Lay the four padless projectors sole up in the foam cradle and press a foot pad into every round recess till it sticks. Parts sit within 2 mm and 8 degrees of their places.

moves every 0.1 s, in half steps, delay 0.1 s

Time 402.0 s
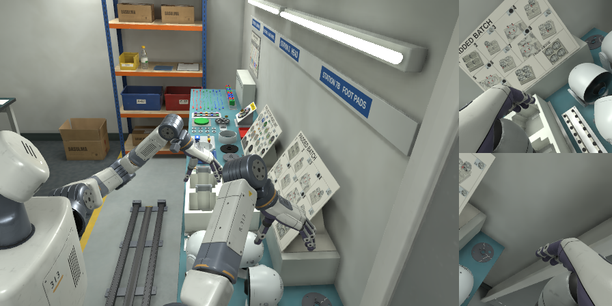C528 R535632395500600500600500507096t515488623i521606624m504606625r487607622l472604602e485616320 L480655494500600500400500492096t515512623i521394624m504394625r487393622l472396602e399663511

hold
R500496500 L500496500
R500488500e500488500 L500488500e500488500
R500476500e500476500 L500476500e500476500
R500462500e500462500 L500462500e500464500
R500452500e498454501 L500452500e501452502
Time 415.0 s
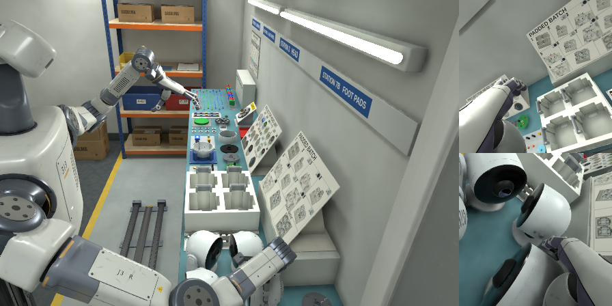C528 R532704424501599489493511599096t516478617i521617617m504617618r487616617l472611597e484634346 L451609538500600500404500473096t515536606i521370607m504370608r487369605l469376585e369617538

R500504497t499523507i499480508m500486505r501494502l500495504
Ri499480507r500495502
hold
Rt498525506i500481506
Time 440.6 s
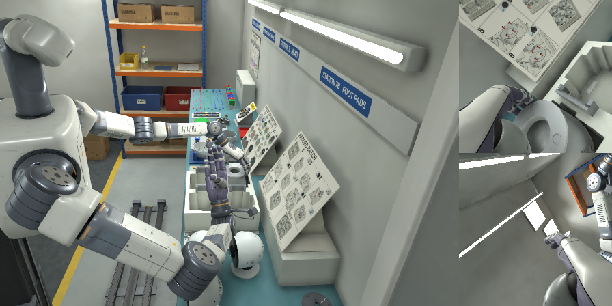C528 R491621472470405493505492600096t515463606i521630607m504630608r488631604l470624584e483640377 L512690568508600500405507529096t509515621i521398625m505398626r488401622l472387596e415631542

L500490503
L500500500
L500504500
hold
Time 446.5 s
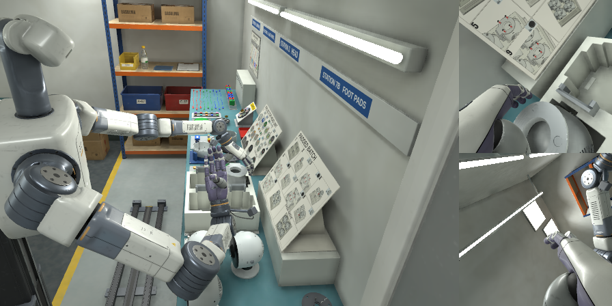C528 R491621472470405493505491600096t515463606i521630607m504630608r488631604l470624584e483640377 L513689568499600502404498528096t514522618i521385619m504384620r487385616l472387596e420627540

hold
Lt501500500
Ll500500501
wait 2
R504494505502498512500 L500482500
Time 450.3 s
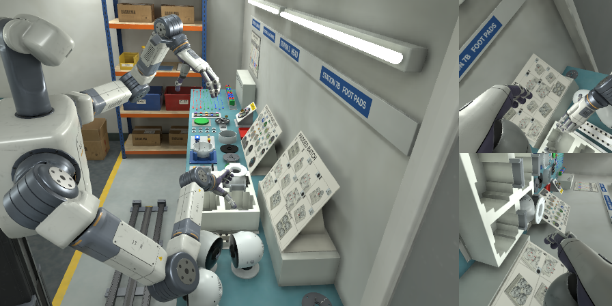C528 R509671491577564508487504599096t515463606i521630607m504630608r488631604l470624584e471654384 L473580510500600499408500540096t515521618i521385619m504384620r487385616l472388597e408592557

R518560465478498549500
R520554458478496549500 L500500500
R523548453478496549500
R528538449481496549500
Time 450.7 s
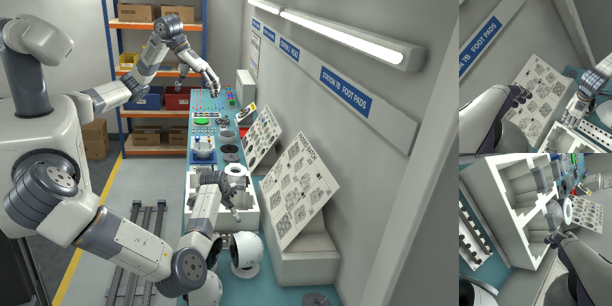C528 R511681484556583499483513598096t515463606i521630607m504630608r488631604l470624584e476649383 L473580510500600499408500540096t515521618i521385619m504384620r487385616l472388597e408592557

R531532443482496551500
R536520440489496553500
R537512438493496552500
R534504444497496544500
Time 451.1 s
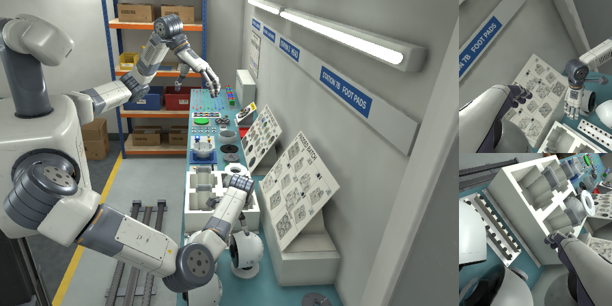C528 R516688472522597490474516595096t515463606i521630607m504630608r488631604l470624584e480644382 L473580510500600499408500540096t515521618i521385619m504384620r487385616l472388597e408591557

R527500457501496533500
R514498476501498517500
R505500491501500507500
hold
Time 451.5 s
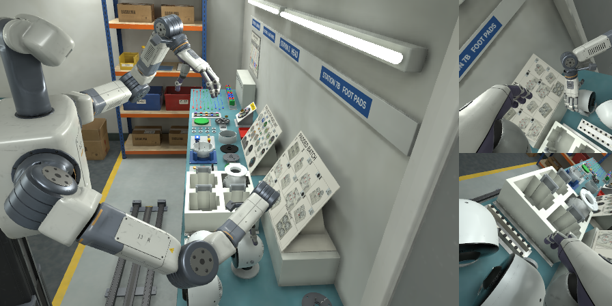C528 R520689465504599490469510595096t515463606i521630607m504630608r488631604l470624584e482641382 L473580510500600499408500540096t515521618i521385619m504384620r487385616l472388597e408591557

hold
hold
R500520497
R499542496
R499562496
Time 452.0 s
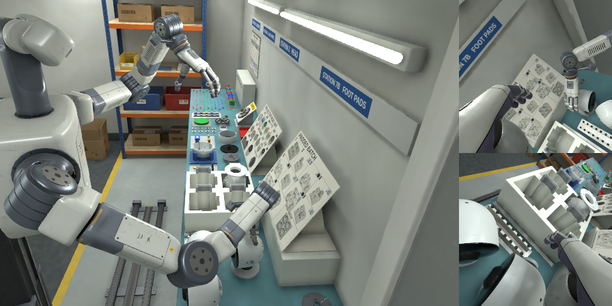C528 R520689465503599490469510595096t515463606i521630607m504630608r488631604l470624584e482641382 L473580510500600499408500540096t515521618i521385619m504384620r487385616l472388597e408591557

R500568497
R500560500
R499548498
R499526498
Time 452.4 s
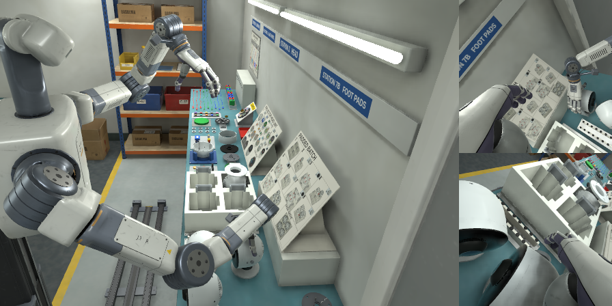C528 R520701464503599490469510595096t515463606i521630607m504630608r488631604l470624584e480644383 L473580510500600499408500540096t515521618i521385619m504384620r487385616l472388597e408591557

hold
hold
hold
hold
Rt500508507i500488510m500488510r500488510l502489511
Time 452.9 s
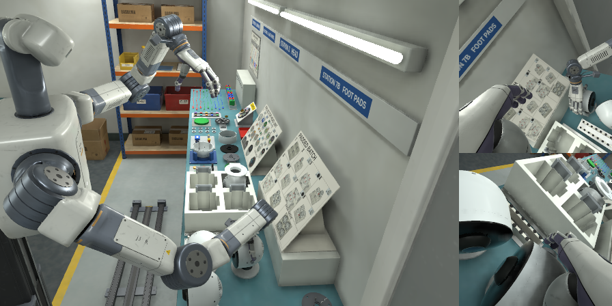C528 R520705464503599490469510595096t515463606i521630607m504630608r488631604l470624584e479645384 L473580510500600499408500540096t515521618i521385619m504384620r487385616l472388597e408591557

Rt500513510
Ri500487510m500488509r500489509l502488511
Rt500505504i500491506m500488508r500489508l500490508
R500502500t500501500i500495502m500499500r500495504l500501499
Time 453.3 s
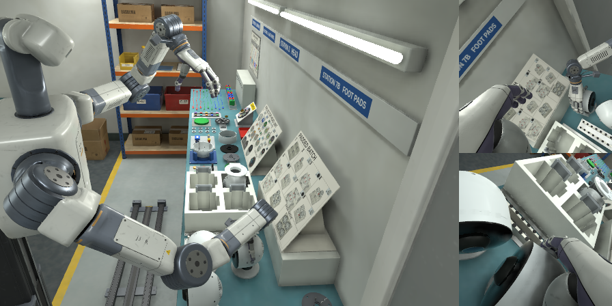C528 R520704464503599490469510595096t515471614i521621616m504620617r488619614l473609599e479645384 L473580510500600499408500540096t515521618i521385619m504384620r487385616l472388597e408591557

Rt500509503i500490503m500497499r500498501
R502504496497502500500t500520508i499487504m500496498r500499500
Rt500522509i499486505m500494501r500497501
Rt500521508i499481507m500490504r500495502l500497502
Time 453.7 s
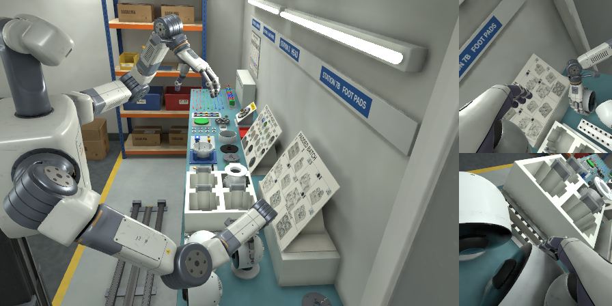C528 R520704464503599490470511595096t515478617i521616617m504616617r488616617l472612597e479645384 L473580510500600499408500540096t515521618i521385619m504384620r487385616l472388597e408592557

R502504499t500523507i499480508m500489505l500495504
Rt500524507i500479508m500488505r500495502
Rt499526507i500480507l500496503
Rr500495502
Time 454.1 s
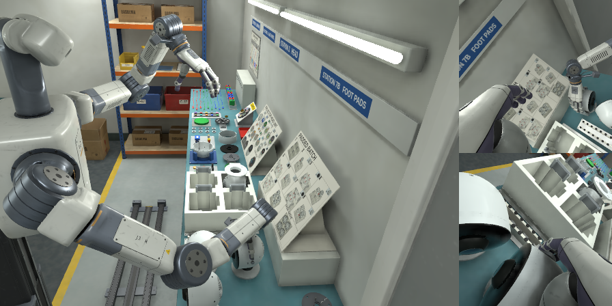C528 R520704464503599490470510595096t516478618i521615619m504615620r487614618l472607600e479645384 L473580510500600499408500540096t515521618i521385619m504384620r487385616l472388597e408591557

R502504496i499481506
R502494496
R502478496
R502450499t498526507r501495502
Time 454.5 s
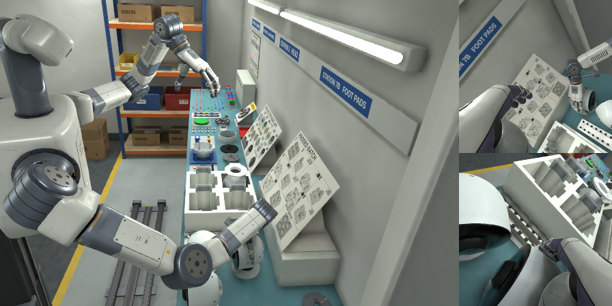C528 R520704464503599490470510595096t516477618i521614619m504614621r487613618l472605602e479645384 L473580511500600499408500540096t515521618i521385619m504384620r487385616l472388597e408592557

R500422503e521474485
R498398501
R498384501
R501378502
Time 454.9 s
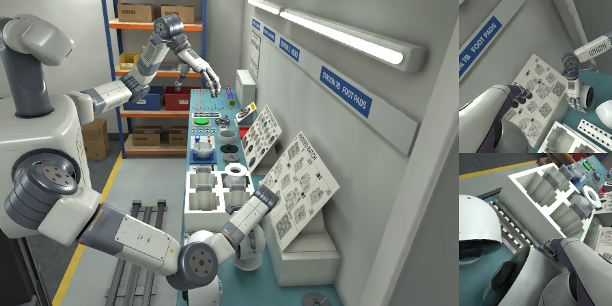C528 R520689464504599490470511595096t515477617i521614620m504614621r488612619l472605602e482641381 L473580510500600499408500540096t515521618i521385619m504384620r487385616l472388597e408591557

R500382503t498526507i499483505m501491502r501494502
R500400500
R500424500
R499458498
